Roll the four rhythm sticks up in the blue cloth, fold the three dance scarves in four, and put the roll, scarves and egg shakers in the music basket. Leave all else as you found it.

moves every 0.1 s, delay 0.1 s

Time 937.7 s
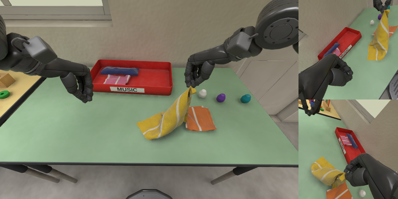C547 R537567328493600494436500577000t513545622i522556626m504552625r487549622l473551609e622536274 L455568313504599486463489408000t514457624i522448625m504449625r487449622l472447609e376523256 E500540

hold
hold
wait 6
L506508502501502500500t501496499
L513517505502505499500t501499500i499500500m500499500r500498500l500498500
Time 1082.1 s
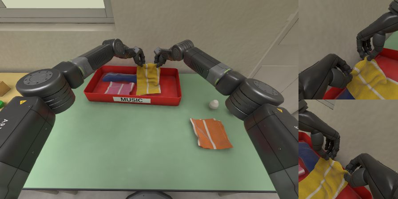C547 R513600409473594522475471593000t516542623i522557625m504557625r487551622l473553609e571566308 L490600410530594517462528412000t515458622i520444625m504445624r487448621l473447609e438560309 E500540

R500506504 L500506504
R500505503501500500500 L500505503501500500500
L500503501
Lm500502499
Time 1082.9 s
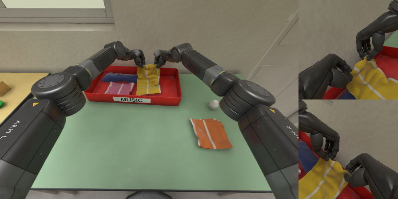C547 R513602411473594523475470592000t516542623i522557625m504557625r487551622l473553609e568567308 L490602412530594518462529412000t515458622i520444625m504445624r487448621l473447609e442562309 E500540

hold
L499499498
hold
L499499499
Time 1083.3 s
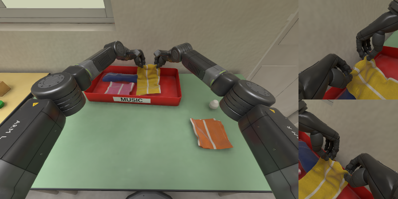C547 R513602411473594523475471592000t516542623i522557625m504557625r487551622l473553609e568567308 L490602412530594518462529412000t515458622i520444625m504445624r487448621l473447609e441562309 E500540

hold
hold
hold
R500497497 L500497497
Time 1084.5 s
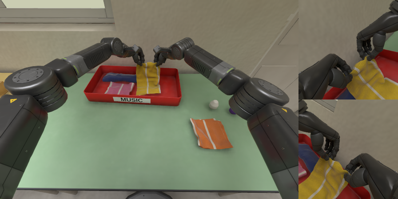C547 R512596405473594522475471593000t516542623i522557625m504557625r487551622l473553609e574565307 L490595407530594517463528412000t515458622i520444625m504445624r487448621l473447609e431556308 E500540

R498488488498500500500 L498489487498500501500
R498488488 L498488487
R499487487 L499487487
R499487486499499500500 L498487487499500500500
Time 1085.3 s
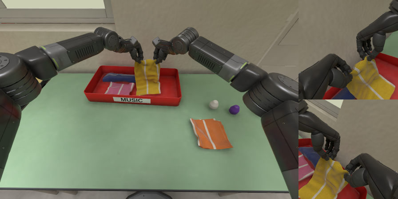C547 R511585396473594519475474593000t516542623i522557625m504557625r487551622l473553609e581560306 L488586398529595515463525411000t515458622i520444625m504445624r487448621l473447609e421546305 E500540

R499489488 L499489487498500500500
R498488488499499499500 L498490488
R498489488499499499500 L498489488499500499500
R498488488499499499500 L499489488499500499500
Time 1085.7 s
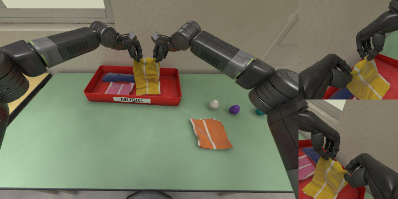C547 R510581391475595517474476594000t516542623i522557625m504557625r487551622l473553609e583557305 L488581393529595513463524410000t515458622i520444625m504445624r487448621l473447609e417542303 E500540

R499489488499499498500 L498490488499499499500
R499489489499499498500 L498491488
R499490490 L498491489499500499500
R499491491498500499500 L498492490498500499500
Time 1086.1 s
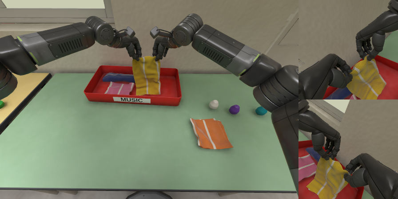C547 R509576387477596515473478594000t516542623i522557625m504557625r487551622l473553609e585554305 L487577388530595512464523410000t515458622i520444625m504445624r487448621l473447609e413539301 E500540

R499491491 L499492491
R498491491499500498500 L498492491e495493496
R498491491 L498493491499500499500e495491495
R498492492499500498500 L498494492e495495496
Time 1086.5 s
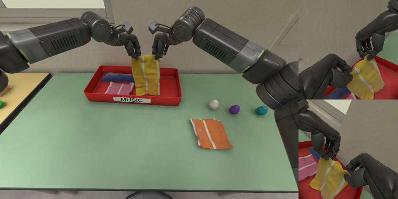C547 R509573384478597514472480594000t516542623i522557625m504557625r487551622l473553609e585551305 L487574385531595511464522409000t515458622i520444625m504445624r487448621l473447609e411537299 E500540

R498492493 L498494493499500499500e496496497
R498494494499499499500 L498495494e495500497
R498494495499499499500 L498494495500500499500e496497497
R499496495 L499496495500500499500e497498498
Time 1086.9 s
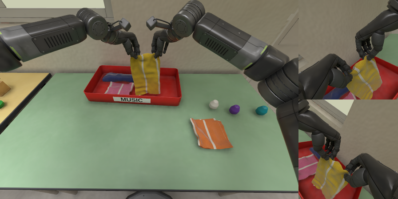C547 R508570381480597512471482594000t516542623i522557625m504557625r487551622l473553609e584549305 L486571382532594510465521409000t515458622i520444625m504445624r487448621l473447609e408535297 E500540

R500496496500500499500 L499498496e499499500
hold
hold
hold
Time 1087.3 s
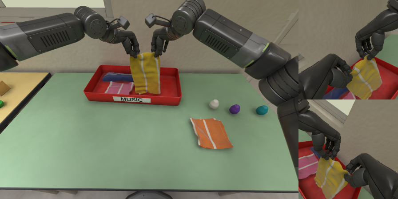C547 R508568380481597512471483594000t516542623i522557625m504557625r487551622l473553609e584548304 L486570381533594509465521409000t515458622i520444625m504445624r487448621l473447609e408534297 E500540

hold
L500500499
hold
R500500499
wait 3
R500498498 L500498498
R500496498 L499496497
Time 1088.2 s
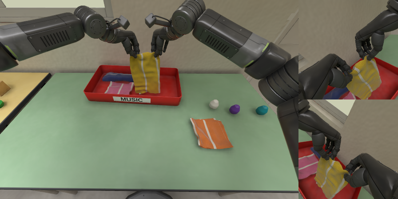C547 R508568380481597512471483594000t516542623i522556625m504557625r487551622l473553609e584548305 L486570381533594510465521409000t515458622i520444625m504445624r487448621l473447609e408534297 E500540

R499494497 L498494497
R499493496500501501500 L498493496
R499494495 L498493495500500501500
R499494494 L499494494
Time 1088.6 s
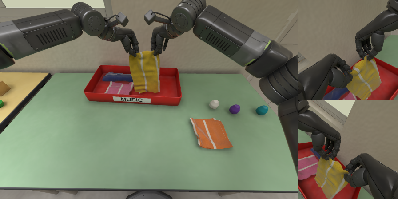C547 R507566379480597512472483594000t516542623i522556625m504557625r487551622l473553609e584547304 L485567380532594510465521409000t515458622i520444625m504445624r487448621l473447609e407533296 E500540

R499496493 L499496494500501501500
R499498493500500501500 L498498493499501501500
R499500492 L498499492499500501500
R499500491 L499499491
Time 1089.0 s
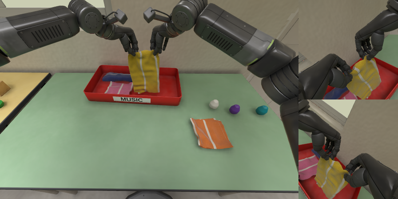C547 R507565377480597512473482595000t516542623i522557625m504557625r487551622l473553609e585546304 L484566378531595509464520409000t515458622i520444625m504445624r487448621l473447609e406532295 E500540

R499500490 L499500490500500501500
R499500490499500501500 L498500490
R499500489e504498498 L498500489500500501500
R500501488e506497497 L499499488499500501500
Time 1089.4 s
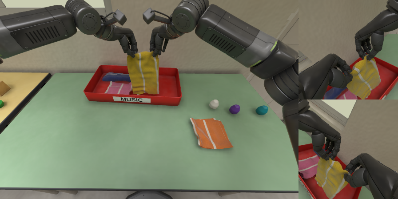C547 R506564373479597511473483595000t516542623i522557625m504557625r487551622l473553609e586547304 L484566375530595509464520409000t515458622i520444625m504445624r487448621l473447609e404531294 E500540

R500500487500500501500 L499499487499500502500
R500501486 L499501487
R499501487 L499501487500500501500
R499501488 L499500487
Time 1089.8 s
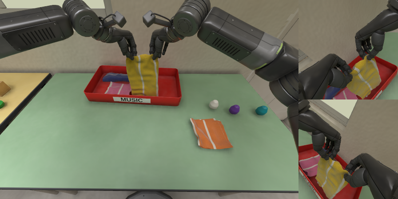C547 R506565368478597511473483595000t516542623i522557625m504557625r487551622l473553609e589547303 L483566369529596508464518409000t515458622i520444625m504445624r487448621l473447609e401530291 E500540

R499500489499500501500 L499499489500500501500
R500500491 L500500492
L500500495
hold
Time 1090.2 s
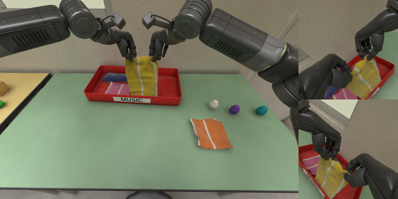C547 R505565365477597511473483595000t516542623i522556625m504557625r487551622l473553609e591547302 L483566366528596508464518409000t515458622i520444625m504445624r487448621l473447609e400529290 E500540

hold
hold
hold
hold
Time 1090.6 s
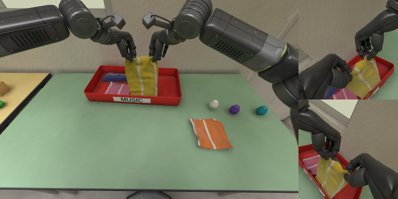C547 R505565365477597510473483595000t516542623i522556625m504557625r487551622l473553609e591547302 L483566366528596508464518409000t515458622i520444625m504445624r487448621l473447609e400529290 E500540

hold
hold
R500502499 L500502499
R501504500501500500500 L500504500
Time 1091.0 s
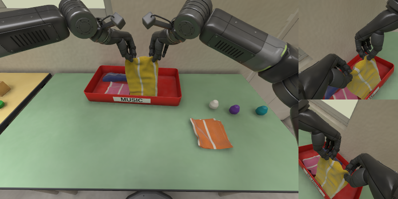C547 R505565365477597510473483595000t516542623i522556625m504557625r487551622l473553609e591547302 L483566366528596508464518409000t515458622i520444625m504445624r487448621l473447609e400529290 E500540

R501506500 L500506501
R501506501501499500500 L500507501501500500500
R501507502 L500508502e500500500
R501507503501500501500 L500508502501500500500
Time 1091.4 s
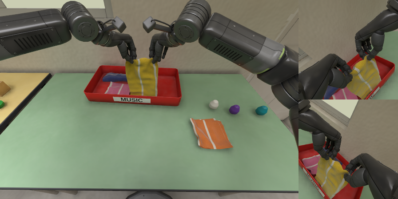C547 R505568366477597511472483595000t516542623i522557625m504557625r487551622l473553609e591548302 L483568367528596508464518409000t515458622i520444625m504445624r487448621l473447609e400530290 E500540

R501508503501500501500 L501507503
R501509503 L501508504501500500500
R501508504501500500500 L500507505
R501507505501500501500 L500507505501500500500
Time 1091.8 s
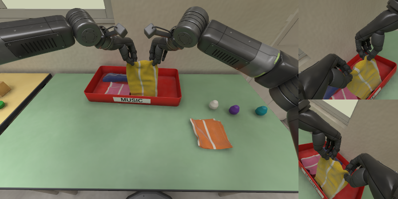C547 R506571368476596512472482594000t516542623i522557625m504557625r487551622l473553609e591550302 L483571369528596509464519409000t515458622i520444625m504445624r487448621l473447609e401531291 E500540

R501507506501500501500 L500507505
R502507507501500501500 L501507506501500501500
R501507508 L501507508
R501507508 L501507509
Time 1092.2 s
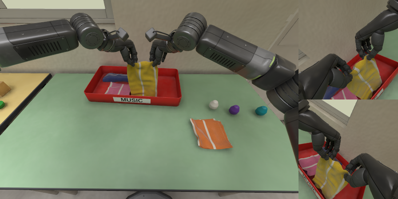C547 R506574371475596513473480594000t516542623i522557625m504557625r487551622l473553609e591553302 L484574372527596510463520409000t515458622i520444625m504445624r487448621l473447609e402533293 E500540

R501508508501500501500 L500508508501500500500
R501508508 L500507508
R501509509501500501500 L501508509
R501508509 L501508510501500500500
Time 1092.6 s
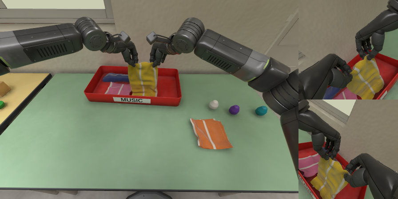C547 R506577375474596514473479594000t516542623i522557625m504557625r487551622l473553609e590555303 L484577376527596511463521409000t515458622i520444625m504445624r487448621l473447609e404535295 E500540

R501509510501500500500 L500509510
R501509510502500500500 L500509510502500500500
R501510510 L500510510
R502510510501500501500 L501510510501500499500
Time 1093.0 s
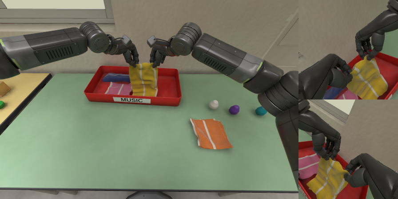C547 R506581379474595515473478594000t516542623i522557625m504557625r487551622l473553609e589557303 L484581380527596512463522410000t515458622i520444625m504445624r487448621l473447609e406537297 E500540

R501509511501500501500 L501509511501500499500e507504505
R501509511e496502502 L500510511
R501510510502500500500 L500509510502500500500
R501509510 L500510510
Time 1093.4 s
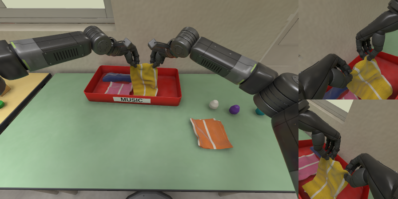C547 R507585384474595517473476593000t516542623i522557625m504557625r487551622l473553609e587558304 L484585385528595513463523410000t515458622i520444625m504445624r487448621l473447609e409540299 E500540

R501510510 L500510510
R501510510501500501500 L500511510501500499500
R501511510 L501511510
R501511510502500500500 L500511510
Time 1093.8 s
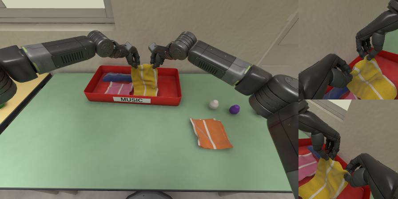C547 R507588388473595518473475593000t516542623i522557625m504557625r487551622l473553609e585560305 L484588389528595514463525410000t515458622i520443625m504445624r487448621l473447609e411543300 E500540

R501510510 L500510510502500500500
R501511509 L500510509
R501510509501500501500 L501510509
R501510509 L500510509501499499500
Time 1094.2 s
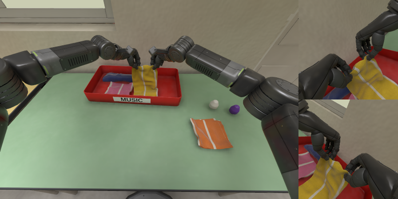C547 R507593392473595519473474593000t516542623i522557625m504557625r487551622l473553609e583562305 L485592394528595516463526411000t515458622i520444625m504445624r487448621l473447609e414547302 E500540

R501509509 L500511509
R501510508501500500500 L500510509502500499500
R501510508502500500500 L500510508
R501510508 L500509508
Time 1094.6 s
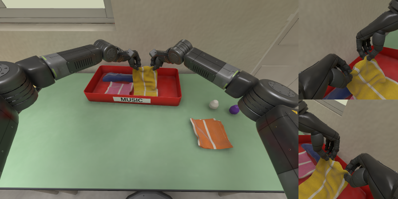C547 R507596396473594520473473592000t516542623i522557625m504557625r487551622l473553609e580565306 L485597398530594517464528411000t515458622i520443625m504445624r487448621l473447609e416551304 E500540

R501508508 L501509508
R501508508 L501509507501500500500
R501508506501501501500 L500508506
R500508505 L500507506
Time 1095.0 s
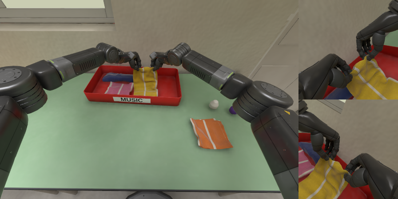C547 R507600400473594521473472592000t516542623i522557625m504557625r487551622l473553609e577566306 L485600401530594518464528411000t515458622i520443625m504445624r487448621l473447609e420554305 E500540

R501506504 L500505505
R501504503 L500504503
L500502501501500500500
R500500500 L500501499
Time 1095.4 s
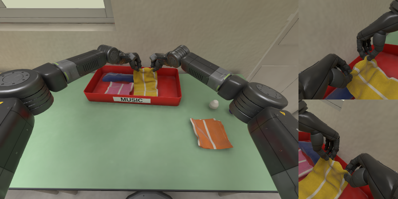C547 R507602402472594522474471592000t516542623i522557625m504557625r487551622l473553609e576568307 L485602403530594518464529411000t515458622i520444625m504445624r487448621l473447609e422557306 E500540

hold
hold
hold
R500500497501499500500 L500500497
R500500494 L500500494500499500500
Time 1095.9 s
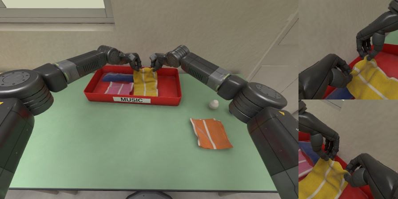C547 R507602402472594522474471592000t516542623i522557625m504557625r487551622l473553609e575568307 L485603403530594519464529412000t515458622i520444625m504445624r487448621l473447609e422557306 E500540

R501501492500499500500 L499500492e493492498
R501501491e508498498 L499499491500499499500
R501501490500499500500 L499500489
R500500489 L500501488500499500500
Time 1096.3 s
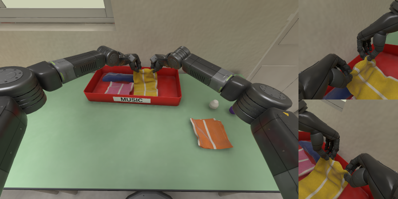C547 R507603399472594522473471592000t516542623i522557625m504557625r487551622l473553609e578568306 L485602400530593519465529411000t515458622i520444625m504445624r487448621l473447609e419555305 E500540

R501502488499499500500 L500502487499499500500
R501503488 L500503488499499500500
R500503488499499500500 L499504488498499501500
R500504488499499499500 L499504488
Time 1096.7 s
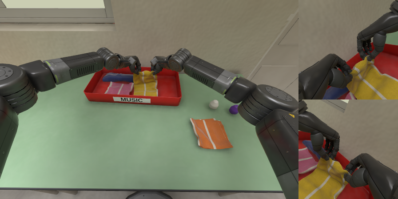C547 R507603395472594521472471591000t516542623i522557625m504557625r487551622l473553609e582568305 L485603396530594519466529410000t515458622i520444625m504445624r487448621l473447609e416552304 E500540

R500505489498499499500 L500505487
R500506489 L500505488499499500500
R501506489498499500500 L500505489498499501500e497494498
R501506489 L500505489498499501500
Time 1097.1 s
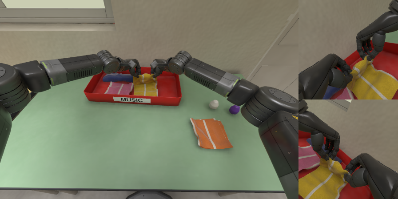C547 R507605391473594519470473592000t516542623i522557625m504557625r487551622l473553609e584569304 L485605391529594517467527409000t515458622i520444625m504445624r487448621l473447609e413551303 E500540

R501506491498499500500 L501506489498499501500
R500506490498499499500 L500508489
R500506491 L500507491498500500500
R500507491498499499500 L500507490498500500500
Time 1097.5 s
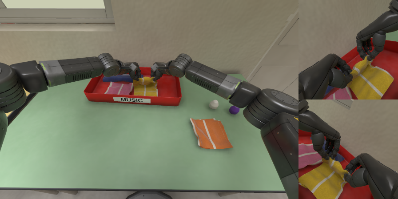C547 R507608387473595516469476592000t516542623i522557625m504557625r487551622l473553609e586570303 L485608387528595515468524408000t515458622i520444625m504445624r487448621l473447609e412549302 E500540

R500507492 L500507491498499501500
R500507492498499500500 L500507492498499501500
R500507493 L500507492
R500507494498499499500 L499507493498500501500
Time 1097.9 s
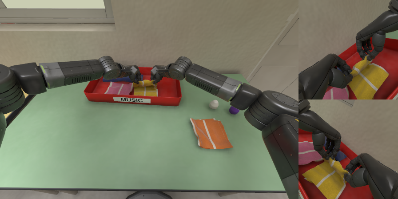C547 R507611384473595513468478592000t516542623i522557625m504557625r487551622l473553609e587572302 L485611384527596513468521407000t515458622i520444625m504445624r487448621l473447609e411550301 E500540

R500507494 L500507493
R500506494498500499500 L500507494498499501500
R501507494498500500500 L500507493
R500506495498499500500 L500507494498499501500
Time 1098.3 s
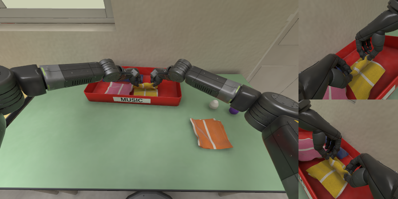C547 R507613382475596511467481593000t516542623i522557625m504557625r487551622l473553609e588573302 L485613382526596510469518407000t515458622i520444625m504445624r487448621l473447609e410551301 E500540

R500506496 L500507495
R500505497499499499500 L500506496499500500500
R500505497 L500504497499500500500
R500504497499500500500 L500503497
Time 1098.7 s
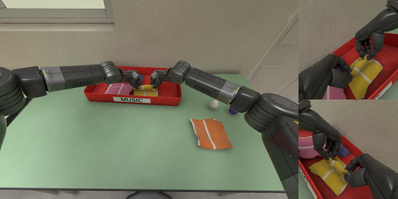C547 R507616380475596509466483592000t516542623i522557625m504557625r487551622l473553609e588573302 L485616380525596509469517406000t515458622i520444625m504445624r487448621l473447609e410552301 E500540

hold
hold
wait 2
R501498501 L500498501
R501495502e500494501 L500496502
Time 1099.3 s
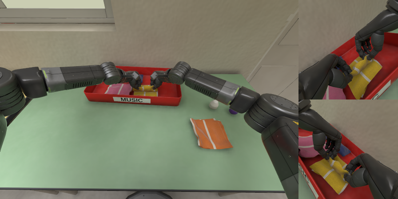C547 R507617380475596508466484593000t516542623i522556625m504557625r487551622l473553609e588574302 L485616380525597508469516406000t515458622i520444625m504445624r487448621l473447609e410552301 E500540

R500493503501500500500 L500493504501500500500
R500492504502501501500 L499492504502501500500
R500492505502501501500 L499491506502501499500e501495500
R501490507502501501500 L499491507502500499500e503494501
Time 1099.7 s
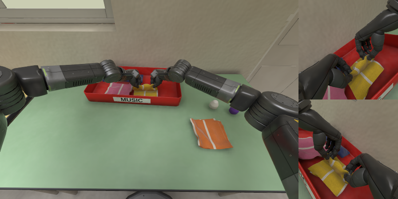C547 R507614382474596509467482593000t516542623i522556625m504557625r487551622l473553609e587572302 L485614382525596509469517407000t515458622i520444625m504445624r487448621l473447609e411550301 E500540

R501490507502501500500 L500491508502500500500
R501491507502501500500 L500492508502501500500
R501491508502501501500 L500491509502501499500
R501490509502501501500 L499491509503501499500
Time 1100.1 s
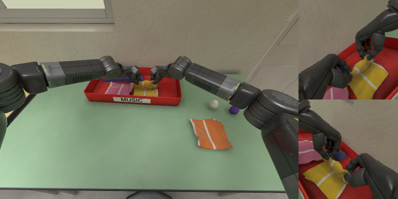C547 R507610385474596512468480593000t516542623i522557625m504557625r487551622l473553609e586571303 L485610385526596512468520407000t515458622i520444625m504445624r487448621l473447609e412549302 E500540

R500490510502501501500 L499490510
R500491511503501501500 L500491511502501499500
R500492511 L500492512502501499500
R501493511502500501500 L499494512503500499500
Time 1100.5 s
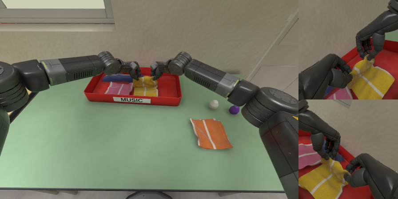C547 R507607389473595515469477592000t516542623i522556625m504557625r487551622l473553609e584570304 L485607389527595514467523408000t515458622i520444625m504445624r487448621l473447609e413549303 E500540

R501495511502500501500 L499495512
R501497512502501500500 L500497512502501500500
R501498513502501500500 L500499514
R500499514502501501500 L499499515502501499500
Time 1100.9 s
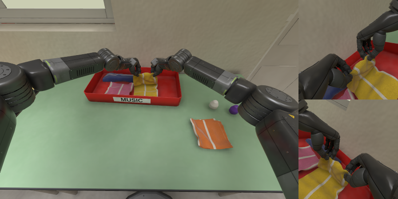C547 R508605394472595517470474592000t516542623i522557625m504557625r487551622l473553609e581569305 L485605395528595516467526409000t515458622i520443625m504445624r487448621l473447609e416551304 E500540

R500499514502501501500 L500500515
R501500513502501500500 L500499514502500499500
R501500512 L500500513
R501500511501501500500 L500500511502501500500
